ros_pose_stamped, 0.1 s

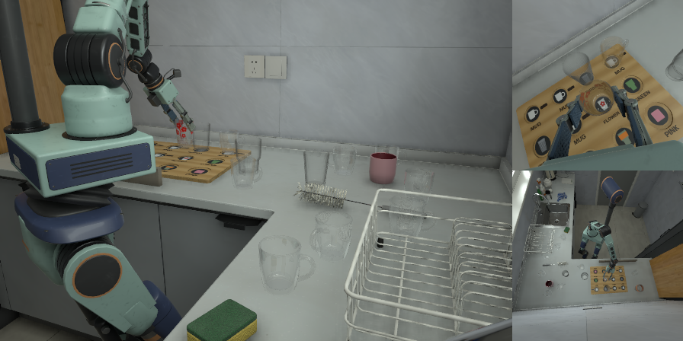R 474 421 140, 57 9 -82, 15 -99 0, 62. Base. Camera -272 -868 447, 61 73 -31, 76 -65 -1
pose: {position: {x: 0.4742, y: 0.4206, z: 0.1403}, orientation: {x: -0.951, y: -0.071, z: -0.300, w: 0.024}}
gripper: {position: 0.0620}
base: {forward: 0.0000, left: 0.0000, turn_left: 0.000}

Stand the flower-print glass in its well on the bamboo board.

pose: {position: {x: 0.4742, y: 0.4206, z: 0.1323}, orientation: {x: -0.951, y: -0.071, z: -0.300, w: 0.023}}
gripper: {position: 0.0448}
